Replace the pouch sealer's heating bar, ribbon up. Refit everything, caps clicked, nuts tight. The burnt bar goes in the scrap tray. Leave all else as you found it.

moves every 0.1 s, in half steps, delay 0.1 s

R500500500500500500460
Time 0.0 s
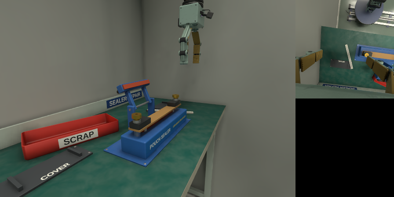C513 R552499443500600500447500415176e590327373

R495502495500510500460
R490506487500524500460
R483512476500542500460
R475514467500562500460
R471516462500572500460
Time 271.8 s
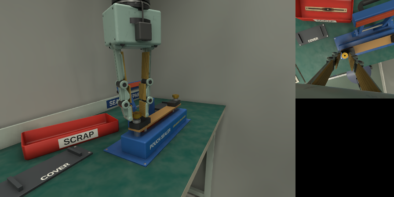C513 R492526354500600500584500554036e540336333

R500500500500502500464
hold
hold
hold
hold
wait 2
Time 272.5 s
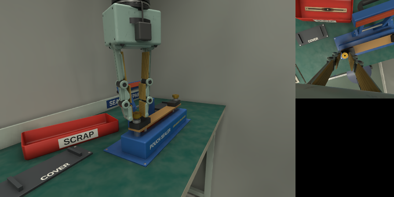C513 R492526354500600500585500553029e540336333

hold
R500500500500504500500
R500500500500532500500
R500500500500564500500
R500500500500580500500
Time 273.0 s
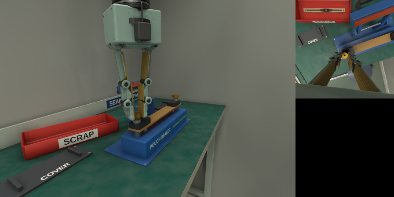C513 R492526354500600500589500545024e540336333

R500500500500582500500
R500500500500584500500
R500500500500584500500
R500500500500584500500
R500500500500584500500
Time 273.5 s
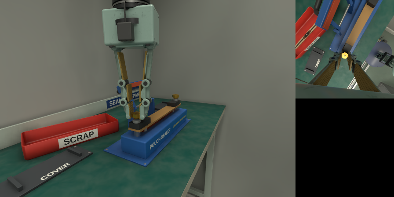C513 R492526354500600500596500471024e540336333

R500500500500584500500
R500500500500582500500
R498500500500582500500
R498500500500584500500
R498500500500584500500
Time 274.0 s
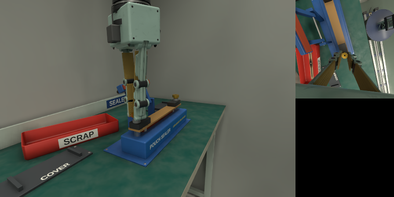C513 R492526354500600500548500412024e540336333

R498500500500584500500
R498500500500584500500
R498500500500584500500
R498500500500582500500
R498500500500582500500
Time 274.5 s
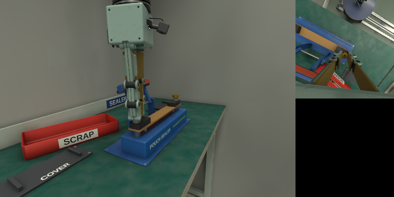C513 R492526354500600500471500404024e540336333

R498500500500584500500
R498500500500584500500
R498500500500584500500
R498500500500584500500
R498500500500584500500
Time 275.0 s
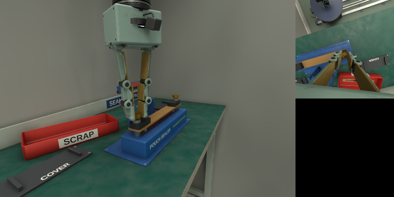C513 R492526354500600500412500452024e540336333

R500500500500582500500
R500500500500582500500
R500500500500584500500
R500500500500584500500
R500500500500584500500
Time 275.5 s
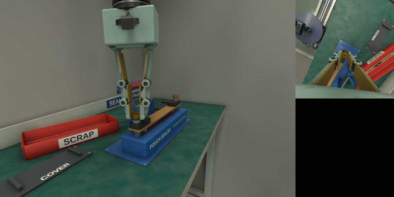C513 R492526354500600500404500528024e540336333

R500500500500584500500
R500500500500584500500
R500500500500582500500
R500500500500582500500
R500500500500584500500
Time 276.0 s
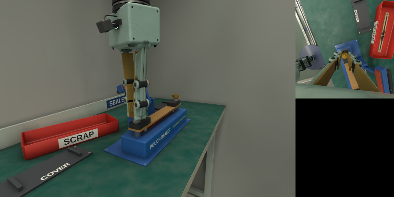C513 R492526354500600500451500587024e540336333

R500500500500584500500
R500500500500582500500
R500500500500558500500
R500500500500526500500
hold
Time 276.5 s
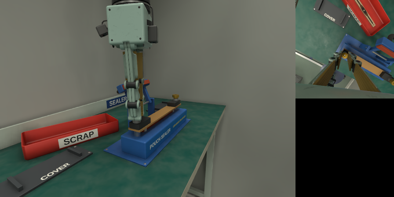C513 R492526354500600500520500598024e540336333

hold
R500500500500498500511
hold
hold
hold
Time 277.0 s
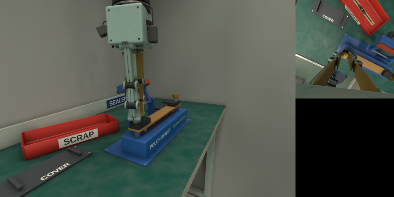C513 R492526354500600500522500598035e540336333

R500500500500490500500
R500500500500460500500
R500500500500432500500
R500500500500420500500
R500500500500418500500
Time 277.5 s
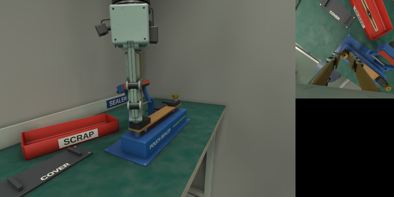C513 R492526354500600500495500600036e540336333

R500500500500418500500
R500500500500418500500
R500500500500418500500
R500500500500418500500
R500500500500420500500
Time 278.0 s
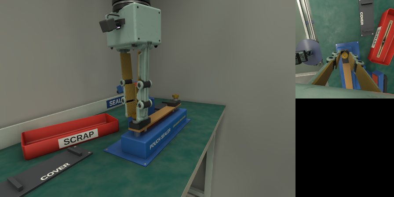C513 R492526354500600500427500568036e540336333

R500500500500420500500
R500500500500418500500
R500500500500418500500
R498500500500420500500
R500500500500418500500
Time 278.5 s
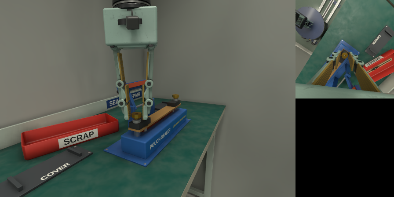C513 R492526354500600500400500499036e540336333

R500500500500418500500
R500500500500418500500
R500500500500420500500
R500500500500420500500
R500500500500418500500
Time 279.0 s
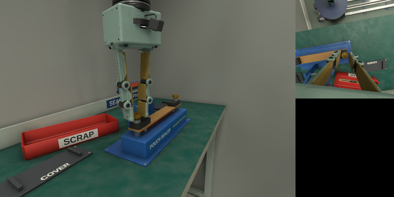C513 R492526354500600500428500430036e540336333

R500500500500418500500
R500500500500418500500
R500500500500418500500
R500500500502418500500
R500500500502420500500
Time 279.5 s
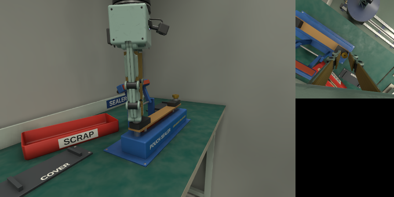C513 R492526354500600500497500400036e540336333

R500500500500420500500
R500500500500418500500
R500500500500418500500
R500500500500418500500
R500500500500418500500
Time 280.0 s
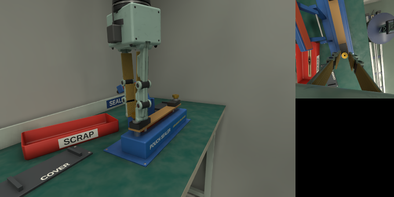C513 R492526354500600500567500425036e540336333

R500500500500420500500
R500500500500420500500
R500500500500418500500
R500500500500418500500
R500500500500418500500
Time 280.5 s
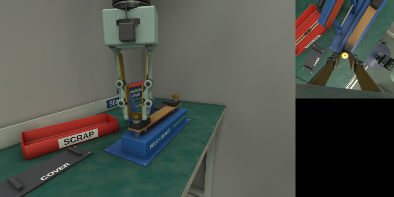C513 R492526354500600500600500492036e540336333

R500500500500420500500
R500500500500430500500
R500500500500458500500
hold
hold
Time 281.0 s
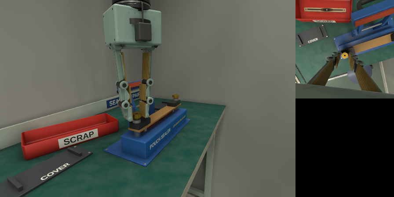C513 R492526354500600500585500553036e540336333

R500498500500502500464
hold
R500500500
hold
hold
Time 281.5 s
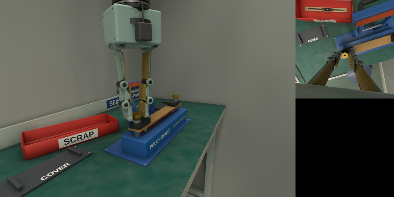C513 R492526354500600500585500553036e540336333

hold
hold
hold
hold
hold
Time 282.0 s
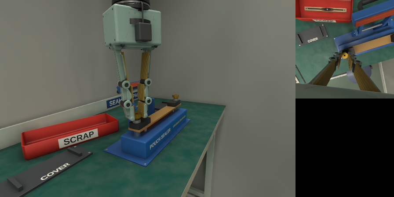C513 R492526354500600500585500553025e540336333

hold
R500500500500524500500
R500500500500558500500
R500500500500580500500
R500500500500584500500
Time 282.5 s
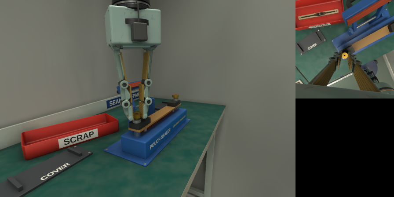C513 R492526354500600500596500528024e540336333

R500500500500584500500
R500500500500584500500
R500500500500584500500
R500500500500582500500
R500500500500582500500
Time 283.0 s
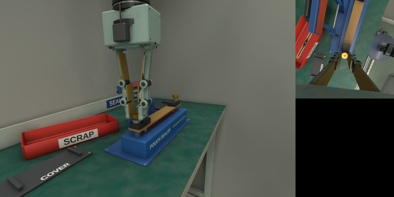C513 R492526354500600500588500452024e540336333

R500500500500584500500
R500500500500584500500
R500500500500584500500
R500500500500584500500
R500500500500584500500
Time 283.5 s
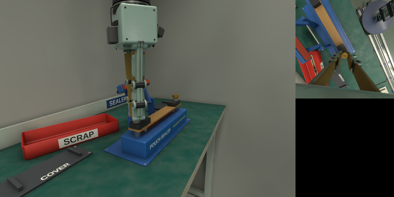C513 R492526354500600500528500404024e540336333

R500500500500582500500
R500500500500582500500
R500500500500584500500
R500500500500584500500
R500500500500584500500
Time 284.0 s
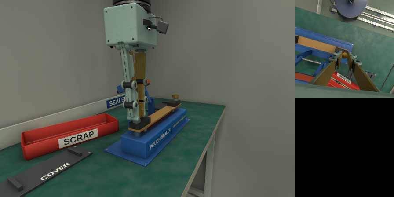C513 R492526354500600500453500412024e540336333

R500500500500584500500
R500500500500584500500
R500500500500582500500
R500500500500582500500
R500500500500584500500
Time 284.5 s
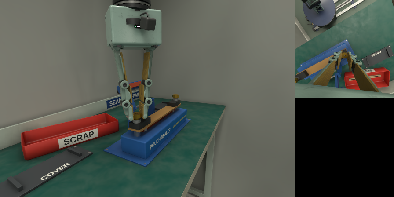C513 R492526354500600500404500470024e540336333

R500500500500584500500
R500500500500584500500
R500500500500584500500
R500500500500584500500
R500500500500582500500
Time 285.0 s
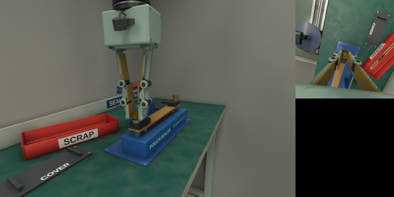C513 R492526354500600500412500547024e540336333

R500500500500582500500
R500500500500584500500
R500500500500584500500
R500500500500584500500
R500500500500582500500
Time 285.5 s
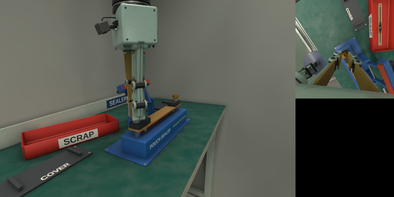C513 R492526354500600500470500595024e540336333

R500500500500582500500
R500500500500564500500
R500500500500532500500
hold
hold
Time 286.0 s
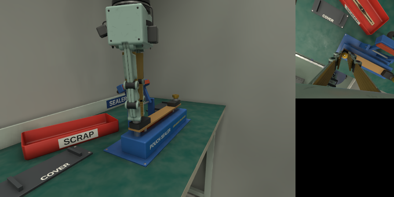C513 R492526354500600500522500598024e540336333

R500500500500500500511
hold
hold
hold
R500498500500494500500
R500500500500466500500
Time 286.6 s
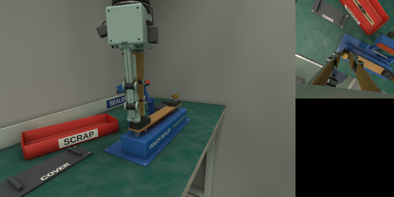C513 R492526354500600500522500598036e540336333

R500500500500436500500
R500500500500420500500
R500500500500418500500
R500500500500418500500
R500500500500418500500
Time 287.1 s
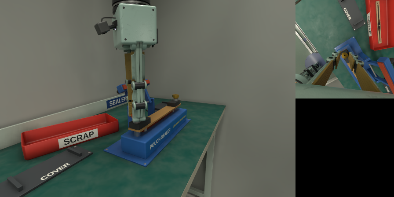C513 R492526354500600500461500592036e540336333

R500500500500418500500
R500500500500418500500
R500500500500420500500
R500500500500420500500
R498500500500418500500
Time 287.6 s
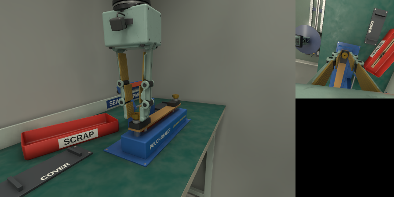C513 R492526354500600500408500540036e540336333

R498500500500418500500
R500500500500418500500
R502500500500420500500
R500500500500420498500
R500500500500418498500
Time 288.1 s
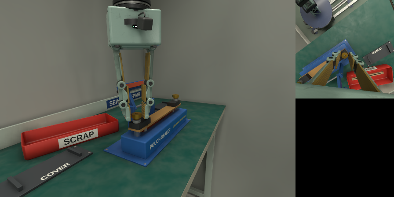C513 R492526354500600500406500465036e540336333

R500500500500418500500
R502500500500418500500
R500500500500418500500
R498500500500420500500
R500500500500420500500
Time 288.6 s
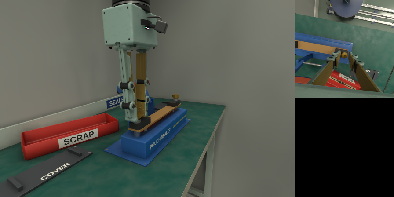C513 R492526354500600500457500410036e540336333

R500500500500418500500
R500500500500418500500
R500500500500418500500
R500500500500420500500
R500500500500420500500
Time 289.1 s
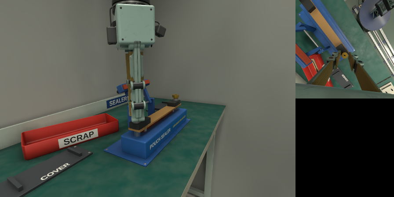C513 R492526354500600500531500405036e540336333

R500500500500418500500
R500500500500418500500
R500500500500418500500
R500500500500420500500
R500500500500420500500
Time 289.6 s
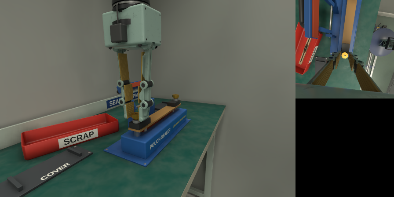C513 R492526354500600500588500453036e540336333

R500500500500418500500
R500500500500418500500
R500500500500418500500
R500500500500420500500
R500500500500424500500
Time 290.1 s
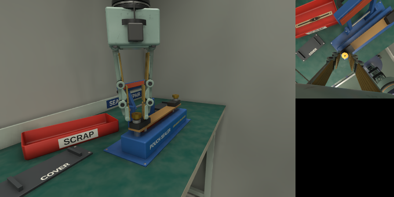C513 R492526354500600500596500527036e540336333

R500500500500452500500
hold
hold
hold
R500500500500500500464
hold
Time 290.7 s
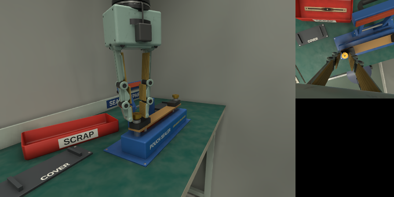C513 R492526354500600500585500553036e540336333

hold
hold
hold
hold
R500500500500520500500
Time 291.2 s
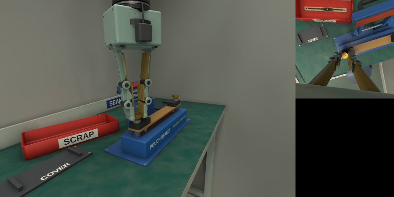C513 R492526354500600500585500553024e540336333

R500500500500552500500
R500500500500576500500
R500500500500582500500
R500500500500582500500
R500500500500584500500
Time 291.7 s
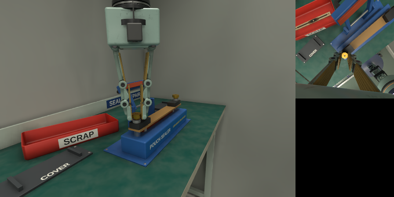C513 R492526354500600500600500508024e540336333

R500500500500584500500
R500500500500584500500
R500500500500584500500
R500500500500584500500
R500500500500584500500
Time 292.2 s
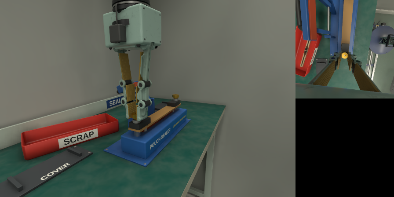C513 R492526354500600500576500435024e540336333

R500500500500582500500
R500500500500582500500
R500500500500584500500
R500500500500584500500
R500500500500584500500
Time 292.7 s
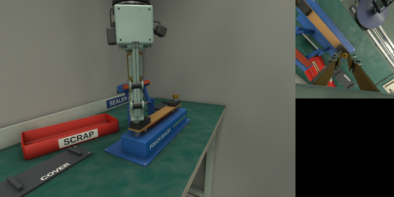C513 R492527354500600500508500400024e540336333

R500500500500584500500
R500500500500582500500
R500500500500582500500
R500500500500584500500
R500500500500584500500
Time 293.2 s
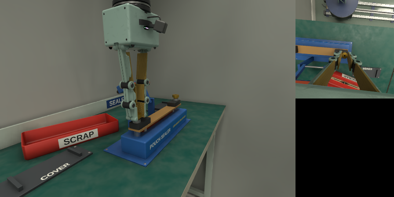C513 R492527354500600500436500423024e540336333

R500500500500584500500
R500500500500582500500
R500500500500584500500
R500500500500584500500
R500500500500584500500
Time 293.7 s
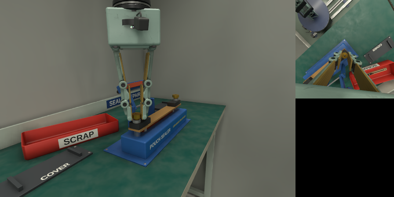C513 R492527354500600500400500491024e540336333

R500500500500584500500
R500500500500582500500
R500500500500582500500
R500500500500584500500
R500500500500584500500
